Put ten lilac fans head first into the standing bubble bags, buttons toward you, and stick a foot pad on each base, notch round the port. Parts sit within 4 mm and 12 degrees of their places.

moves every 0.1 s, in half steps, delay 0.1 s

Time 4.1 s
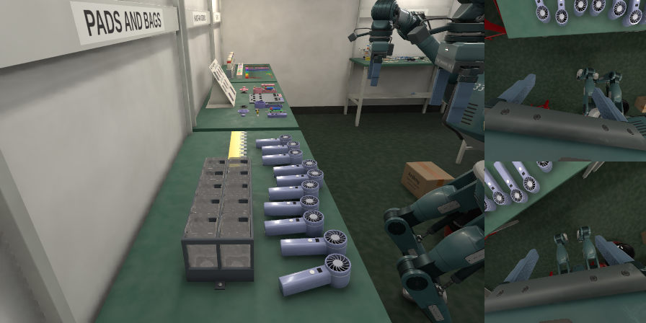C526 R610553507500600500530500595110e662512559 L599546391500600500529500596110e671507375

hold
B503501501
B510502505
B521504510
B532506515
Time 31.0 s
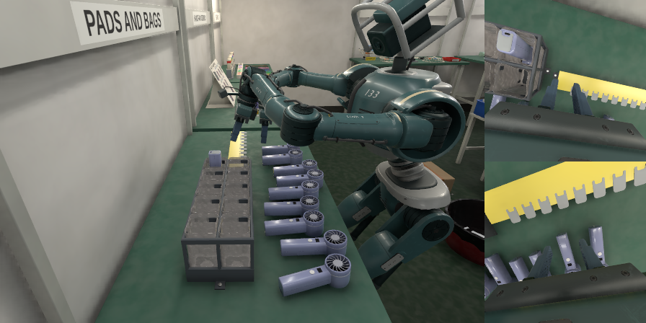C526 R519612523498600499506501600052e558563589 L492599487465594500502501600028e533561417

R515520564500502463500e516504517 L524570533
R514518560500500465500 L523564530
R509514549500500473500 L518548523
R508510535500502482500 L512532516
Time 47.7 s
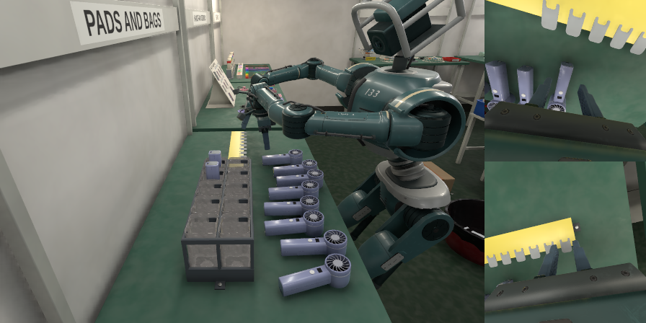C526 R498616571466594501502500600028e583557605 L522617516513599499501501600052e537567445

R502502500 L500504500
R502512500 L500524500
R502522500 L500546498
R502524500 L498562498e502526498
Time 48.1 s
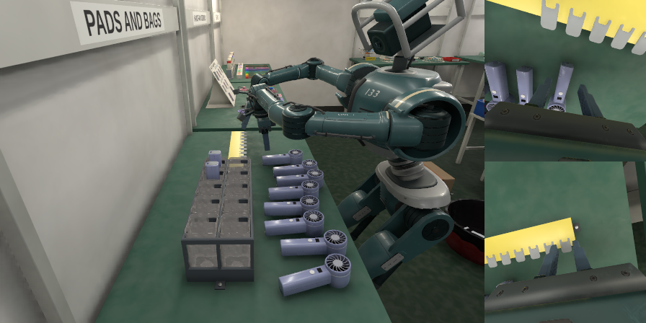C526 R498617571465594501502500600028e583558605 L522620516513599499501501600052e537568445

R502520500 L498568500e504528499
R500518500 L500558500
R500516500 L500540500
L500518500
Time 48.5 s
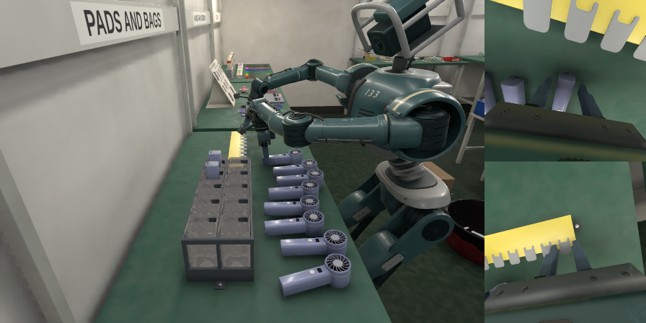C526 R498621571465594501502500600028e583559605 L522633516513599499501501600052e538574445

R500502500
L500500500
R500500500500500500488 L500500500500500500468
hold
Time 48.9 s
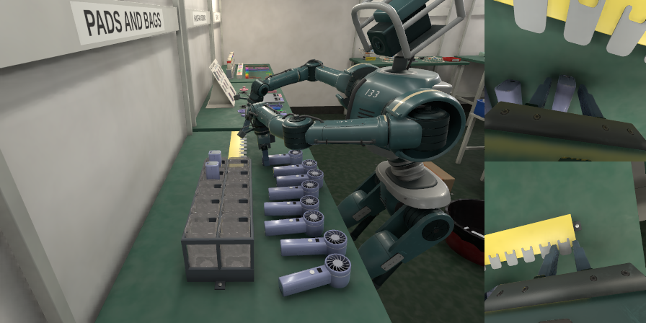C526 R498622571465594501502499600028e583559605 L522635516513599499501501600052e538575445

hold
hold
hold
R500500502500500500494
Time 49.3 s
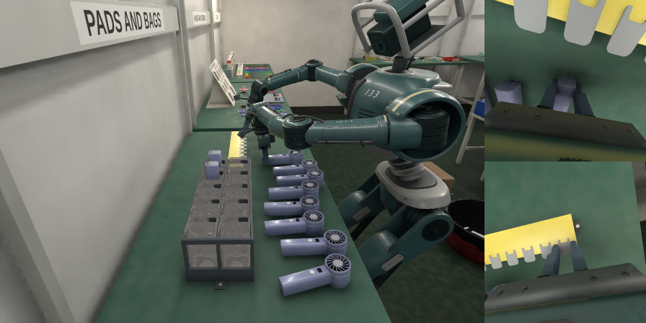C526 R499622570465594501502500600022e583559605 L522635516513599499501501600030e538575445

hold
hold
hold
R500488500 L500482500499500506500
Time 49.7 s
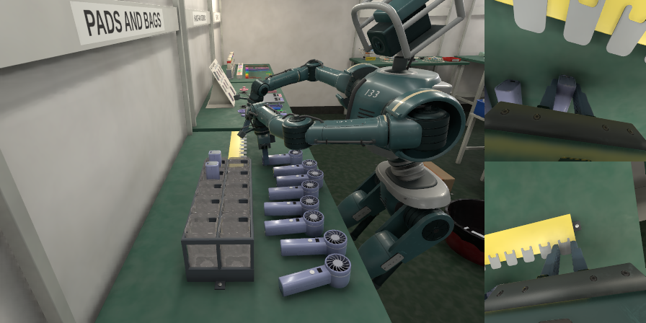C526 R499622571465594501502500600022e583559605 L522635516513599499501501600029e538575445

R502476498 L500462500500500516500
R504470489500498500500 L502436500502500526500
R503472479500496498500 L502420498501500531500
R499472461500494498500e491496498 L499414488499500533500e491434478
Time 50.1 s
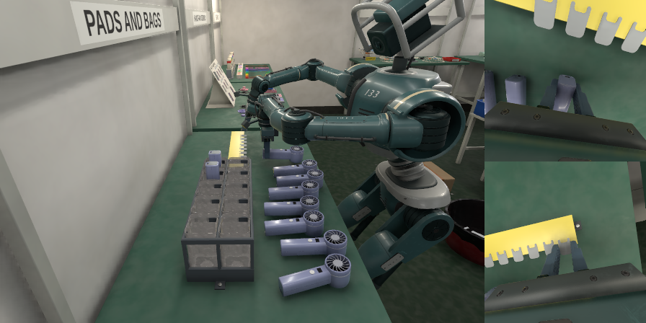C526 R499618569466594501501500600022e583559605 L522625516498600500501500600029e537570442

R498472445502492498500e472480486 L495416477500500535500e492432473
R500472436502490498500 L489420461500500537500e493436461
R499470433502488498500 L485420446500500537500
R499472434500488498500 L483422434500500535500
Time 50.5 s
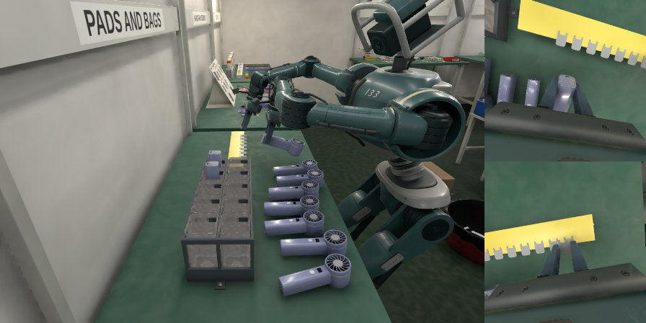C526 R499611557467594499495499600022e578555602 L520608510471596500501500600029e535556436

R499470434500490498500 L479422429500500535500
R499470434500490498500 L479422425498500535500
R499470434500488498500 L479422425498500535500
R499472434500488498500 L479422425500500535500e518446428
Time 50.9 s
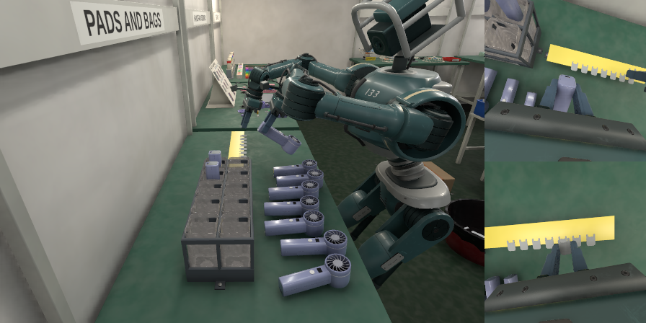C526 R498605543469595496487499599022e571552598 L516591494446584501502500600029e535545421

R499472434500490498500e463474465 L481422426500500535500
R499470434500490498500 L481420424500500537500
R499470434500490500500 L479424427500500537500
R499472434500488498500 L476434432500498535500
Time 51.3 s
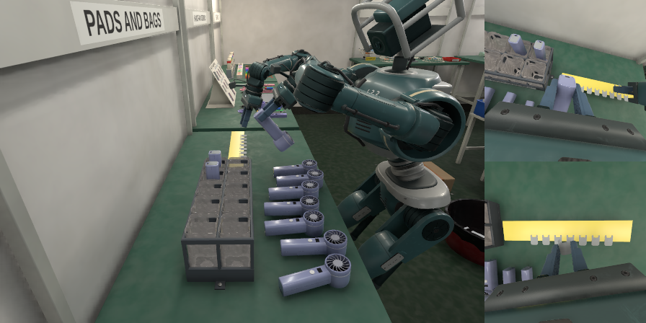C526 R498599529470595494479500598022e563547591 L512574478426567502502500600029e539535405

R499472434502488498500 L472446441498498535500
R499470433502490498500 L467462448498500537500
R499470433500490498500 L463474455500500537500
R499470434500488498500e473476455 L460488462500500537500
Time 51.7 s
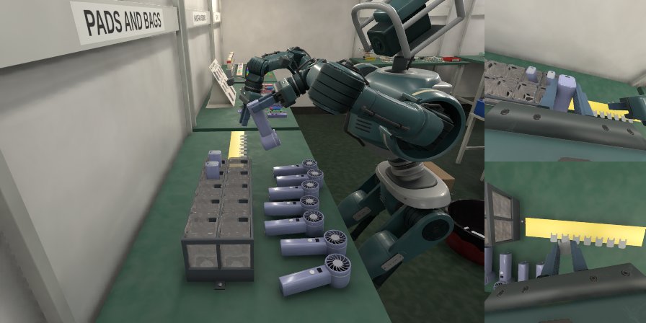C526 R498592515472596492471499596022e555543582 L505564466410544501502501600029e544532392

R498472437500488498500e475474452 L460496468500500535500
R499474441500490500500 L460498470500500535500
R500478449500492500500 L462496470500500535500e505516478
R500482463500494500500 L470498478500500529500
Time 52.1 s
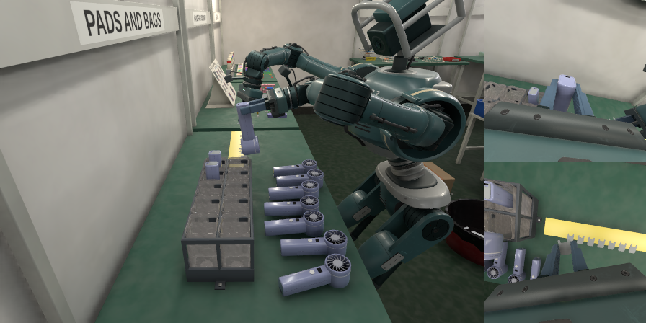C526 R497587501474596490463500593022e550538572 L496562459402520502502501600029e546536385

R500488475 L480498486500500518500
R499494488500498500500 L490500494500500508500
hold
R500500500
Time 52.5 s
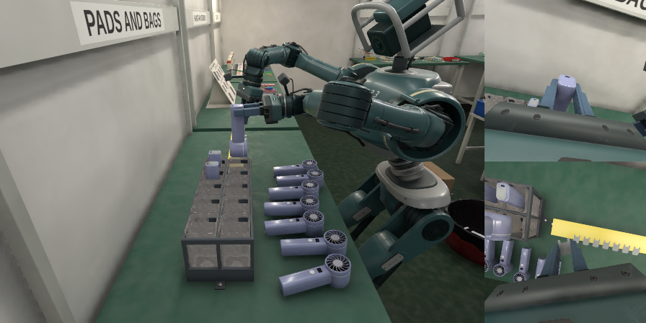C526 R497584497474596490461499592022e548537568 L493562457400508502502501600029e546538383

hold
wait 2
L500516498500500502500
L500538498
L500562498e485528507
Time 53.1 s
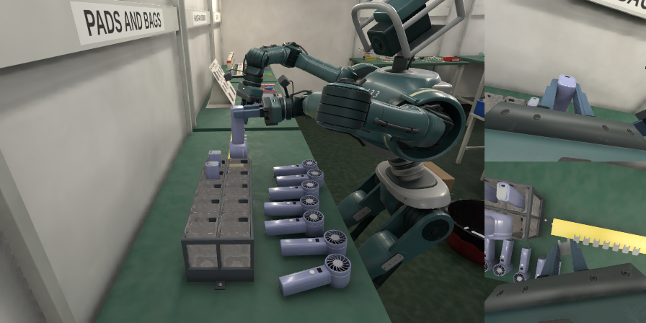C526 R497584497474596490461500592022e548537568 L493565456400507502502501600029e546539383

L500574500e482534512
L500580502e480540513
R499500496 L500584500e481548515
R497500480500506500500 L500582500e483548514
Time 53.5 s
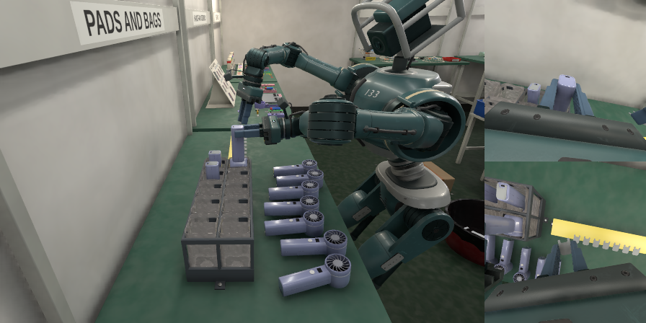C526 R497585497474596490461500592022e548537568 L493581456400507502502501600029e542547385

R496500458500514500500 L500578500e485544514
R493502432500520502500 L500560500e490538510
R490502412498524502500 L500542500e494526508
R490502404498528502500 L502530498e495514507
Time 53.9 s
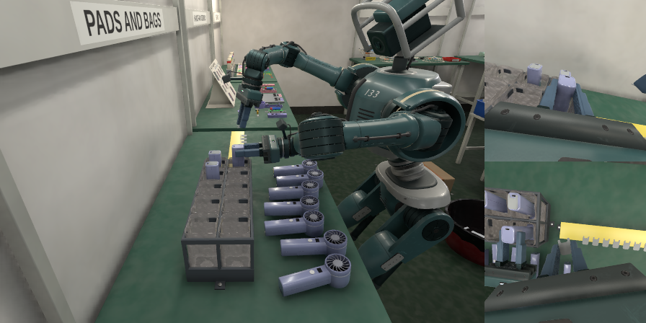C526 R495585483473596493474500597022e543535554 L493596456400507502502500600029e539558389

R490502402498530502500 L502524500e497512503
R490502404499528504500 L500512500
R492502410499526504500 L500504500
R494500430498520502500
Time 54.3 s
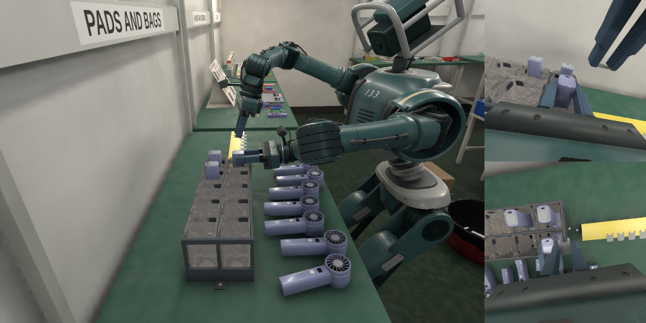C526 R493585463470595499495500600022e540534532 L493599456400507502502500600029e538559389

R495502452498514502500
R497500476
R499500494500502500500
hold
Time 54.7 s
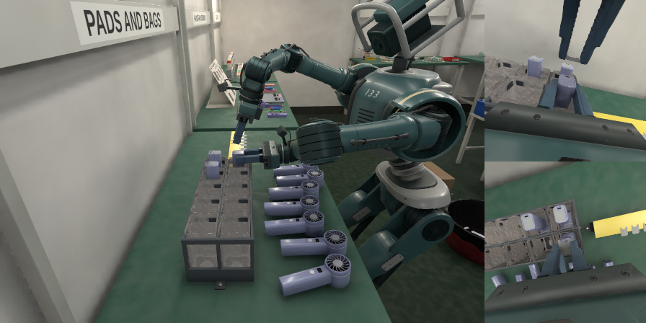C526 R492585456469595500501500600022e540535524 L493599456400507502502500600029e538559389

hold
R506514499e500498502
R510530500e499500504
R508532500e495510505
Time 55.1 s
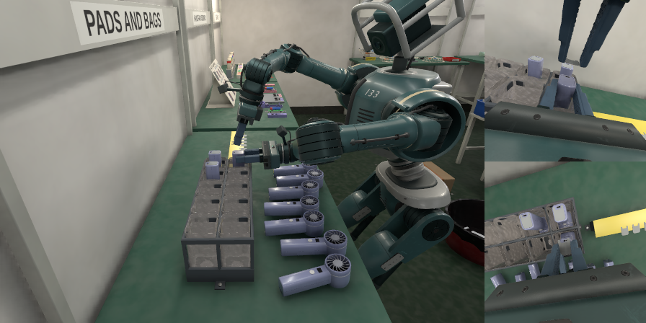C526 R493587456469595500502500600022e540535524 L493599456400507502502501600029e538559389

R506530501e495510505
R504522499e497508503
R502516500500500500510
R500508502500500500505
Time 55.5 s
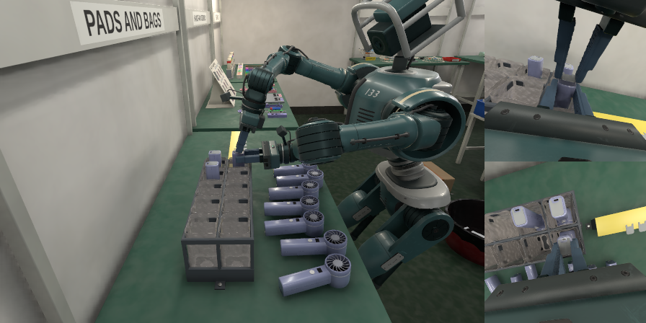C526 R494593456469595500501500600022e539536525 L493599456400507502502501600029e538559390

hold
R500500500
hold
R500496500
R500492500
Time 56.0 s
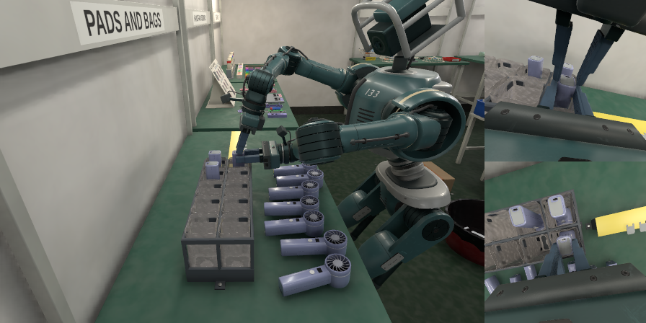C526 R494593456469595500501500600027e539537526 L493599456400507502502501600029e538559390

R500492500
hold
hold
hold
R494500499500500500486
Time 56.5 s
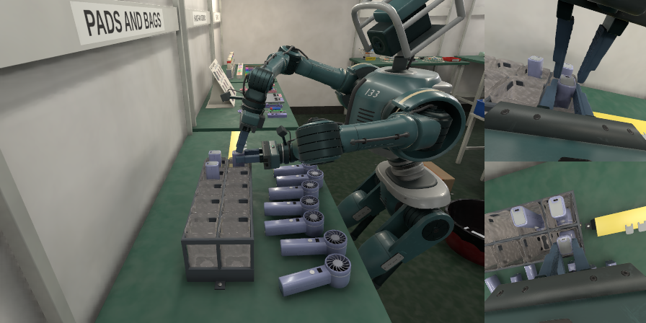C526 R494592456469595500501500600027e539536526 L493599456400507502502501600029e538559390

R487502499
R489506498
R496510499
R498514500
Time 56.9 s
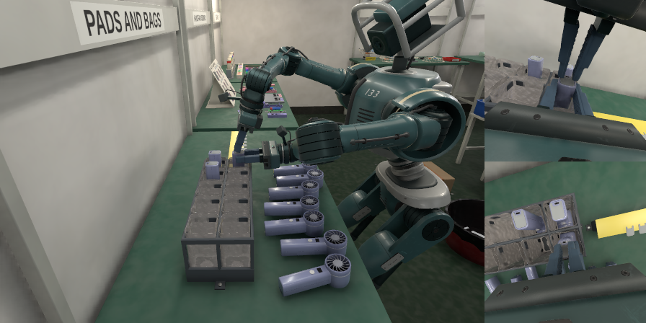C526 R492593456469595500501500600013e539537525 L493599456400507502502500600029e538559390

R500514500
hold
hold
R500494500
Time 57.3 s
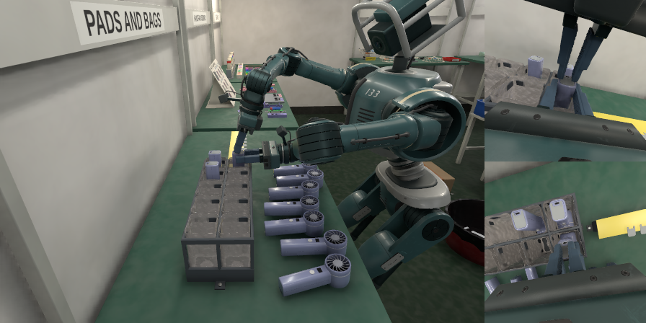C526 R492593456469595500502500600013e539538525 L493599456400507502502500600029e538559389

R500474500
R500458500
R500456500 L500502500500500500510
R500474500
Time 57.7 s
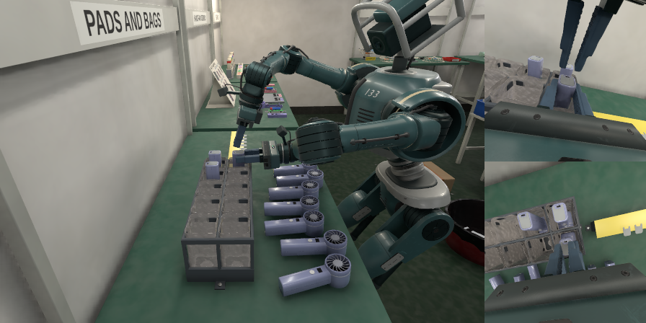C526 R492587456469595500502500600013e539536524 L493599456400507502502501600029e538559389

hold
hold
L500498500
L500498500500500500492
